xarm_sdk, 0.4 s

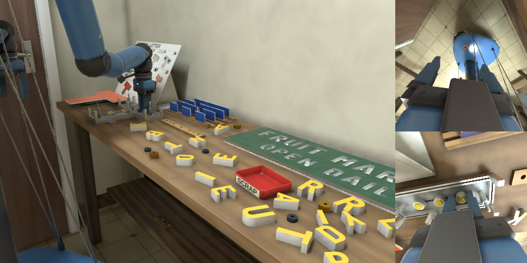R 495 -162 21, 0 0 -100, -50 -87 0, 29. L 229 231 106, 0 0 -100, 10 -100 0, 94. Base. Camera -595 -892 360, 86 40 -32, 41 -91 -1
right.set_servo_cartesian([495.5, -161.8, 20.6, 179.9, 0.2, -29.9])
right.set_gripper_position(265)
left.set_servo_cartesian([229.3, 230.7, 106.5, -179.9, 0.2, 5.5])
left.set_gripper_position(850)
base.move(0.0, 0.0, 0.0)

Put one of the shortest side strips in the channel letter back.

right.set_servo_cartesian([496.0, -161.8, 24.3, 179.9, 0.3, -29.9])
right.set_gripper_position(349)
left.set_servo_cartesian([229.3, 230.7, 106.3, -179.9, 0.2, 5.5])
base.move(-0.3, -0.1, 0.0)
